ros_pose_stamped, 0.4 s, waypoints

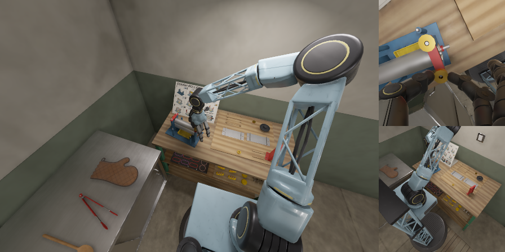R 550 348 1057, 1 0 -100, -59 -81 0, 23, tips 0 -26 176, 30 94 176, 0 20 178, -30 95 177. Base. Head 17 52. Camera 13 248 1774, 59 17 -79, 29 -96 1
pose: {position: {x: 0.5502, y: 0.3482, z: 1.0573}, orientation: {x: 0.950, y: -0.311, z: 0.006, w: 0.000}}
gripper: {position: 0.0234}
thumb: {thumb_x: 0.0000, thumb_y: -0.0262, thumb_z: 0.1757}
index: {index_x: 0.0303, index_y: 0.0945, index_z: 0.1758}
middle: {middle_x: 0.0000, middle_y: 0.0205, middle_z: 0.1775}
ring: {ring_x: -0.0303, ring_y: 0.0946, ring_z: 0.1766}
base: {forward: 0.0000, left: 0.0000, turn_left: 0.000}
head: {pan: 0.289, tilt: 0.901}

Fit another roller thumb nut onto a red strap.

pose: {position: {x: 0.5467, y: 0.3496, z: 1.0544}, orientation: {x: 0.809, y: -0.587, z: 0.001, w: 0.002}}
gripper: {position: 0.0094}
thumb: {thumb_x: 0.0000, thumb_y: -0.0160, thumb_z: 0.1730}
index: {index_x: 0.0303, index_y: 0.0945, index_z: 0.1757}
middle: {middle_x: 0.0000, middle_y: 0.0075, middle_z: 0.1735}
ring: {ring_x: -0.0303, ring_y: 0.0943, ring_z: 0.1767}
base: {forward: -0.0003, left: 0.0001, turn_left: 0.000}
head: {pan: 0.287, tilt: 0.901}
